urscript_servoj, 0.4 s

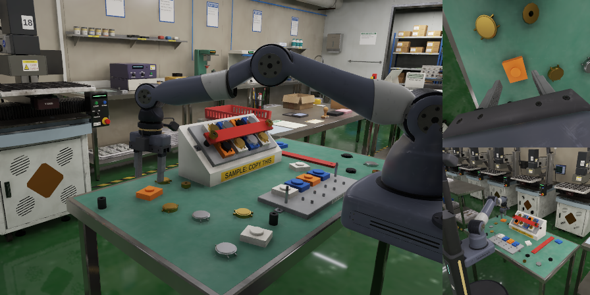R joints -29 79 22 5 78 100, 648 343 63, -3 8 -100, -95 -30 0, 66. Torso joints 527. Base. Camera -129 871 404, 66 -70 -27, -72 -69 3
servoj([-0.4993, 1.3817, 0.3799, 0.0870, 1.3663, 1.7441])
rq_move(101)
set_torso([0.527])
set_base([0.000, 0.000, 0.0000])

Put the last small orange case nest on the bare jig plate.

servoj([-0.4994, 1.3959, 0.3813, 0.0864, 1.3475, 1.7480])
set_base([0.000, 0.000, 0.0003])
